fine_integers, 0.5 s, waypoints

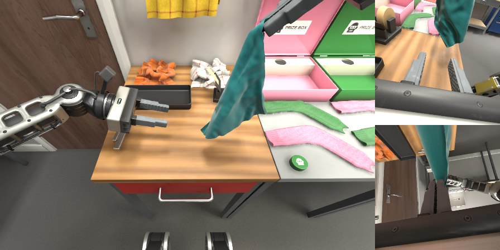R 385 -125 1146, 0 71 -71, -100 -5 -5, 2. L 398 63 925, 0 -97 -25, -100 0 0, 40. Base. Head 0 52. Camera 115 0 1247, 62 0 -79, 0 -100 0
38469,-12463,114625,-18158,16849,6967,172,39778,6257,92519,13956,-13976,10761,4025,0,0,0,4,9077

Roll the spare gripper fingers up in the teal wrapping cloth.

38465,-11779,114637,-18153,16852,6969,0,39439,5257,92736,13421,-13293,11186,4025,-36,0,-1,4,9081
